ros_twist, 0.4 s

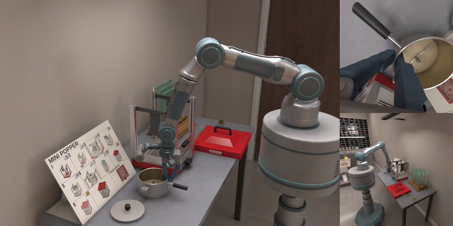R 457 362 52, 0 0 -100, 77 63 0, 5. Base. Camera -417 1404 959, 59 -71 -39, -77 -64 0

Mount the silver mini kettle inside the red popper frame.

twist: {linear: {x: 0.000, y: 0.001, z: 0.065}, angular: {x: 0.00, y: 0.00, z: 0.00}}
gripper: {position: 0.000}
cmd_vel: {linear: {x: 0.000, y: 0.000}, angular: {z: 0.000}}
